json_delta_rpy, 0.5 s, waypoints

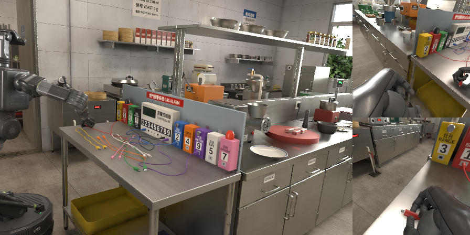R 416 -276 -5, 12 49 -86, 97 -24 0, 0, tips 18 36 105, 19 57 107, 7 44 67, -10 40 59, -21 39 54. L 575 -17 135, -47 -47 -74, -71 70 0, 13, tips 15 -27 124, 15 -66 125, 6 -44 74, -10 -41 66, -21 -39 59. Base. Camera -1034 -1684 526, 88 42 -21, 44 -90 6

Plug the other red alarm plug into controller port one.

{"right": {"position": {"x": 0.2, "y": -9.7, "z": 37.1}, "rotation": {"roll": -0.7, "pitch": 0.1, "yaw": -2.1}, "thumb": {"thumb_x": 1.4, "thumb_y": 15.0, "thumb_z": -8.5}, "index": {"index_x": 3.6, "index_y": -15.5, "index_z": -8.8}, "middle": {"middle_x": 0.0, "middle_y": 0.5, "middle_z": -3.6}, "ring": {"ring_x": -1.0, "ring_y": 1.7, "ring_z": -2.3}, "little": {"little_x": -0.1, "little_y": 1.3, "little_z": -2.4}}, "left": {"position": {"x": 0.6, "y": -0.3, "z": -0.4}, "thumb": {"thumb_x": 0.2, "thumb_y": 0.3, "thumb_z": -0.6}, "index": {"index_x": -0.1, "index_y": -0.5, "index_z": -0.3}, "middle": {"middle_x": 0.0, "middle_y": 0.0, "middle_z": 0.1}, "ring": {"ring_x": 0.0, "ring_y": 0.0, "ring_z": 0.1}, "little": {"little_x": 0.0, "little_y": 0.0, "little_z": 0.3}}}
